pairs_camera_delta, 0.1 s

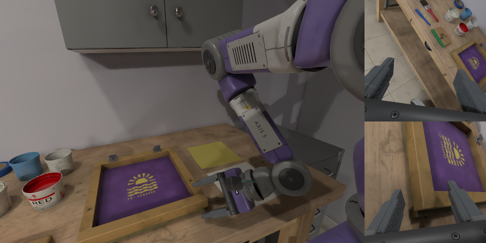R 56 209 456, -77 44 46, -27 -88 38, 68. L -63 51 -184, -60 47 65, 35 -57 74, 94. Camera 1264, -4 -94 -33

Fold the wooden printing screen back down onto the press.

R: position x=+3 y=-20 z=-22 rotation rx=+0.0 ry=-0.5 rz=-0.2 grip=+26 | L: position x=+0 y=+0 z=+0
